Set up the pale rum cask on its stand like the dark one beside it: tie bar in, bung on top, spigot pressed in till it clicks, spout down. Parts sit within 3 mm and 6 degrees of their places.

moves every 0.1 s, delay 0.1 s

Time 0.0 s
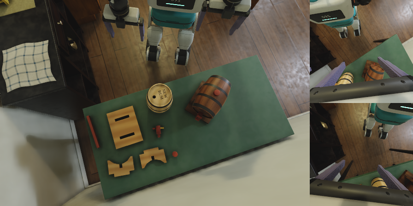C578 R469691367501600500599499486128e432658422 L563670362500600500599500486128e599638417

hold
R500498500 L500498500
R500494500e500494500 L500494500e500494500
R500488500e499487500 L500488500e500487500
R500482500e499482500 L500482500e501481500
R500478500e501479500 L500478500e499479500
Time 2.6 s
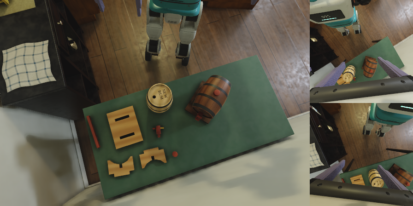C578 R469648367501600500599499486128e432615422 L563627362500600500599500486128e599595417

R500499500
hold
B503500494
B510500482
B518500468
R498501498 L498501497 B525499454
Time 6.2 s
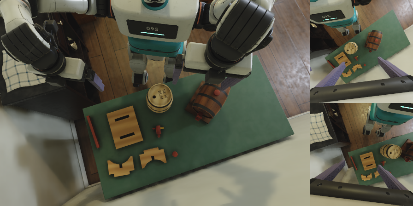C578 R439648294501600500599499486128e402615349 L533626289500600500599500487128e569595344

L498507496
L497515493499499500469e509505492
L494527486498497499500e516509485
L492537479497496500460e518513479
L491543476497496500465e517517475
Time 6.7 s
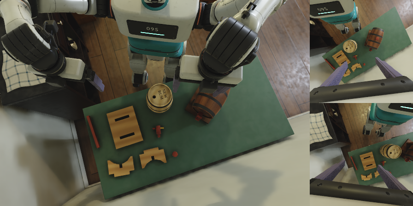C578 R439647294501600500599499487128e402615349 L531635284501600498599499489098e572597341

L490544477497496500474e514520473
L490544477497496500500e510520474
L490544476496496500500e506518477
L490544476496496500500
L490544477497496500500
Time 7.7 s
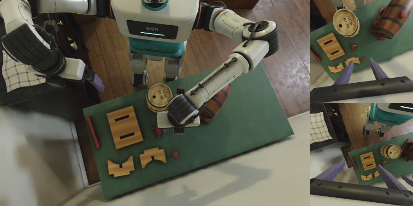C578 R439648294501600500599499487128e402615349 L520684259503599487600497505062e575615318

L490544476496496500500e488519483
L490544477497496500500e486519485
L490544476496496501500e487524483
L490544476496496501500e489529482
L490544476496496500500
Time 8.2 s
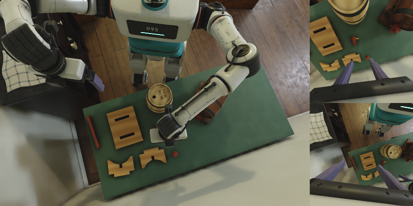C578 R439648294501600500599499487128e402615349 L514708246505598481599498513062e568627308

L490544476496496500500
L490543476496496501500
L491542476496496501500e484535489
L491540478496496500500
L493531483497497500500
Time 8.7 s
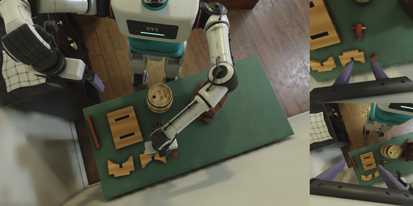C578 R439648294501600500599499486128e401615349 L509729234506597476598499520062e559645300

L495519488
L498509494498499500500
hold
hold
hold
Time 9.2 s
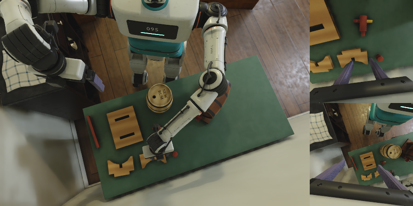C578 R439648294501600500599499487128e402615349 L507739229507596473597500523062e553654298

L501506498
L501513497500501501500
L500517496
L501516495
L501515496
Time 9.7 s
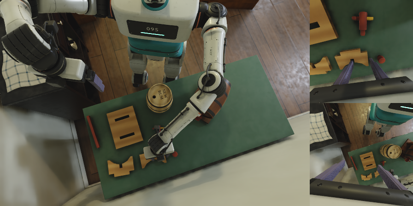C578 R439648294501600500599499487128e402615349 L508745227506596473597501523062e553657298

L501512496
L500509498
L500505498
hold
L500501500
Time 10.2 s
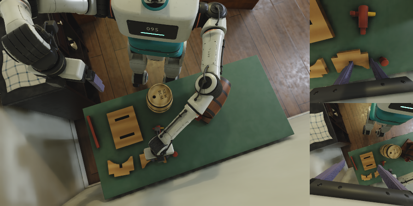C578 R439648294501600500599499487128e402615349 L508750226506596473597501523062e551662298

L500500500500500500483
hold
hold
hold
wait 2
L500491501
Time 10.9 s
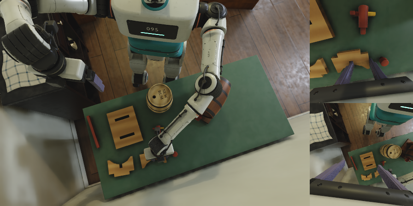C578 R439648294501600500599499487128e402615349 L508750226506596473597501522058e551662298

L501481502500503499500
L504475505502511499500
L506475509503518500500
L509476512504523500500
L510477515504525500500
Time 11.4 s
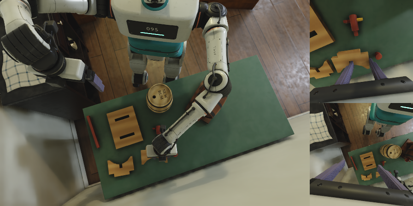C578 R439648294501600500599499487128e402615349 L510739229501597475600499503058e558655298

L511480516503525500500e530485504
L513483517502525500500e530486505
L514488519502526500500
L515493521502526501500
L516502521502525501500
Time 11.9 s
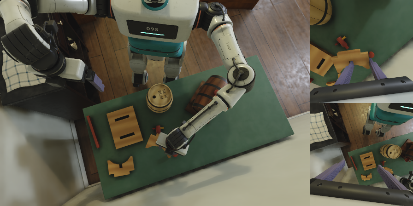C578 R439648294501600500599499487128e401615349 L517730238491598481590500455058e575648300

L515509520501525501500
L513516518500526501500e526509507
L511520516499526502500e522511506
L510523515499525502500
L509523513499525503500
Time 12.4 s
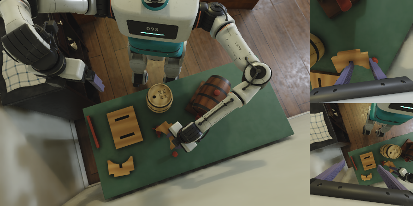C578 R439648294501600500599499486128e401615349 L524738248481597488558501419058e591652304

L507521510499521503500
L506519508499516502500
L503516505499510501500
L501512502499505500500
L501508500
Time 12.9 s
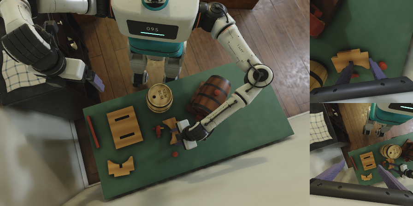C578 R439648294501600500599499487128e402615349 L527748253474596493531501405058e597660306

L500505500
L500503500
hold
hold
L500500500500500500510
L500499500500500500505
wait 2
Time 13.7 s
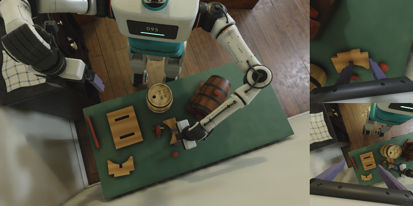C578 R439648294501600500599499487128e402615349 L527750253474596492530501405058e597662306

hold
hold
hold
R504506496501502499500e502499500 L501494500
R510515490501505497500e504499498 L502487501
R517525482502509494500e504505491 L504476502e506486505
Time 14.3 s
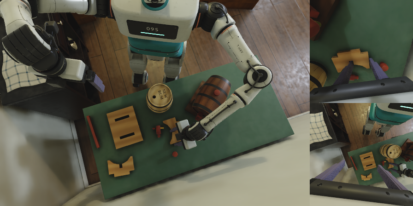C578 R440649293501600501599499485128e402615349 L527749253474596492530501405063e598661306

R522534476503512492500e505512483 L505467506e509482507
R526539474504513491500e506515479 L504462515e515480512
R527540475504513491500 L504460525e518480515
R529539477505513492500 L505458531e520480518
R530540479505514492473 L505459531e518483518
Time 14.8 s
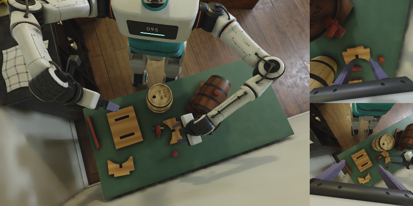C578 R452667281515599506593487464128e405620340 L529731259474596492531500405063e604652311

R531541480505514491500 L503469525e513488514
R531541482506513491460 L502480517501500500500e508492509
R532541484506513492460 L500490508
R533541486507513493460 L500497502
R534540488507513492500
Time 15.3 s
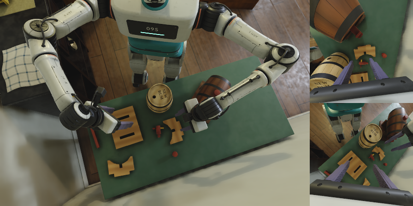C578 R467687272530595511580481443092e410632329 L531717270474596491531500405063e611646318

R534540490507513492500
R535540493508512492500
R536540495509512493500
R536540496509512493500
R537539498509512493500e515527490
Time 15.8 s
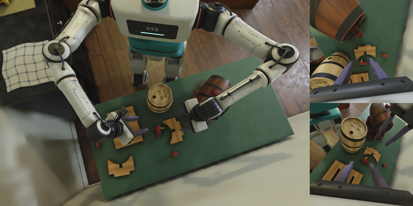C578 R488711266548586517559483421063e418647320 L531716270474596492531500405063e610646318

R537539500509512493500e516526491
R537538502510511493500
R537537504510510493500
R536536505510510494500
R528527504508508495500
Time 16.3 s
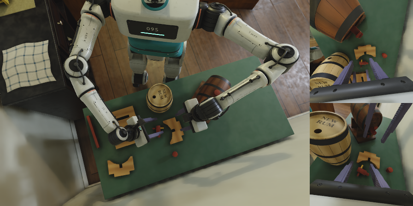C578 R508732267562576521539493408063e427664315 L531717270474596492531500405063e610646318

R518517503505505497500
R508508501502503499500
hold
R499501499500500500500
hold
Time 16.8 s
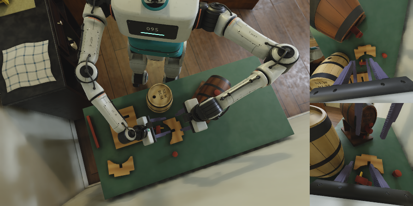C578 R517741268567571522531500405063e432672314 L531717270474596492531501405063e610646318

R500500500
R501500501
R504504502
R508509502
R512512504
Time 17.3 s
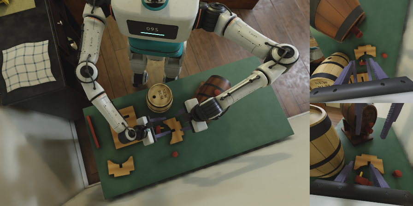C578 R517741268567571522531500405063e433672314 L531717270474596492531501405063e610646318

R513512504
R511511504
R509510503
R506507502
R504504501
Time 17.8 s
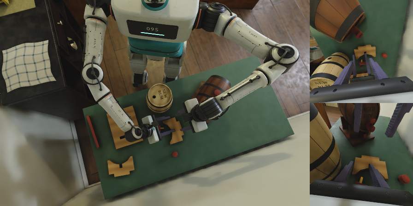C578 R523748270567571522531500405063e437676314 L531717270474596492531501405063e610646318

hold
hold
R500500500500501500483
hold
hold
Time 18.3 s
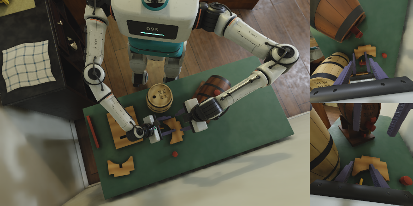C578 R524749271567571522531500405063e438677314 L531717270474596492531501405063e610646318

hold
hold
hold
R500492500
R499483499499499500500
R494477498494497500500
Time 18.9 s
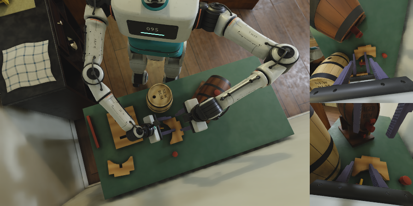C578 R524747271567571521530500405058e437676314 L531717270474596492531501405063e610646318

R489476497488495500500
R483477495482493500500e471471503 Le500500500
R478479494478491501500
R475482493477489502500
R475484493477489503500
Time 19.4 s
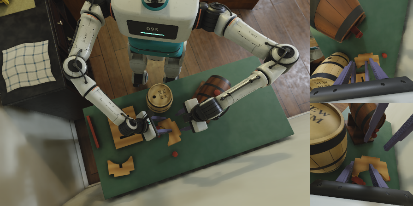C578 R517736269565576509540476411058e425663315 L531717270474596492531501405063e610646318

R474486492477489505500
R473488492478489506500
R472490492478489507500
R470493492478488507500
R469495492479488508500e481482514
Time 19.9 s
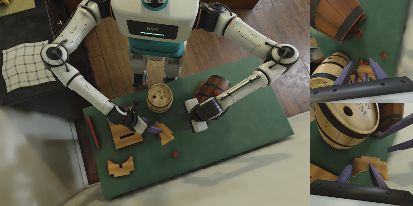C578 R501728264557581485562446443058e411652321 L531717270474596492531501405063e610646318

R469498492479489510500e485481513
R469500492479489511500e486483513
R469501492480488512500
R469503492481489513500
R469504492481489513500e487494511
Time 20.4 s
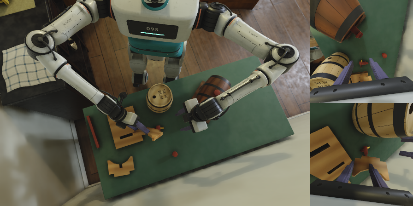C578 R484728260546581465582446481058e402643329 L531717270474596492531501405063e610646318

R469505493482489514500e482505511
R469506492482489515500e481512510
R470506491482490516500e483513509
R470506492483490517500e481517510
R469506493484490518500e482518510
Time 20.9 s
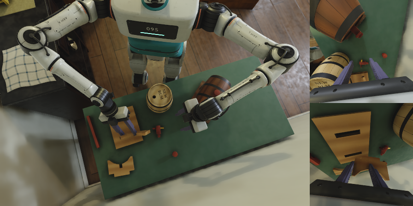C578 R467731256533577446594470515058e393645334 L531717270474596492531501405063e610646318

R470505492485491517500e486513509
R477504494489493514500
R485502496493496510500
R493501498496498505500
hold
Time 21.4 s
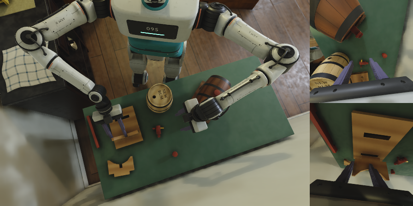C578 R455733253522572434595499531058e387651338 L531717270474596492531501405063e610646318

hold
hold
R500501500
R499503500
R499505501
R499505500
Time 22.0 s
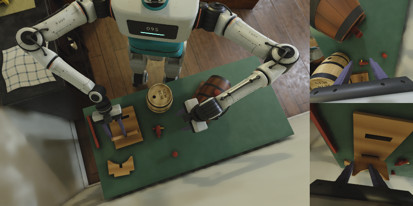C578 R455734253522571434595500531058e387652338 L531717270474596492531501405063e610646318

R500504500e497509501
R500504500e497512501
R500505500e497510501
R500505500e500507499
R500505500
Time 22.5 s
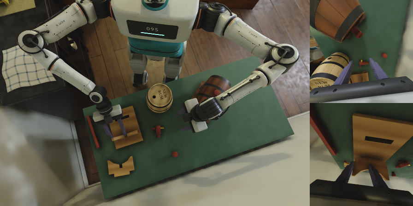C578 R455737253522571434595500531058e386656338 L531716270474596492531501405063e610646318

R500505500
R500505500
R500505500
R500503500
hold
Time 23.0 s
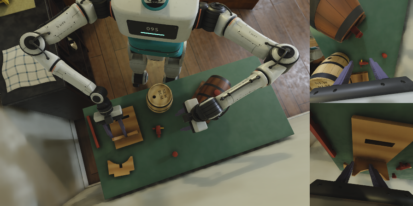C578 R455740253522571434595500531058e386658338 L531717270474596492531501405063e610646318

hold
hold
R500500500500500499510
R500500500500500499505
R500500500500500500500
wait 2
